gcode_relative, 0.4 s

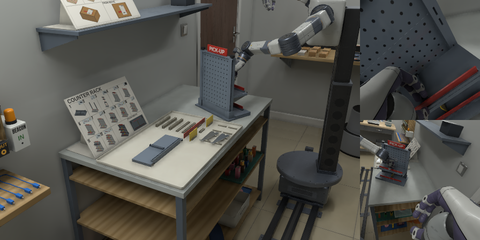R 380 -331 518, -22 35 -91, 73 68 9, 13, tips 15 33 124, 24 61 125, 7 61 125, -10 40 66, -22 39 59. L 545 368 165, 4 5 -100, -67 -74 -6, 16, tips 14 -32 124, 24 -62 125, 6 -63 125, -10 -39 65, -21 -39 59. Base. Camera 251 2348 791, 27 -87 -40, -96 -29 -2

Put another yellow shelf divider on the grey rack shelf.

T1 G91 G1 X0.0 Y0.0 Z0.0 A0.0 B0.0 C0.0 S13.7
T2 G91 G1 X-6.0 Y0.7 Z49.0 A0.4 B-0.5 C-1.4 S15.5
T2 M100 (ring) 0.0 -0.9 0.3
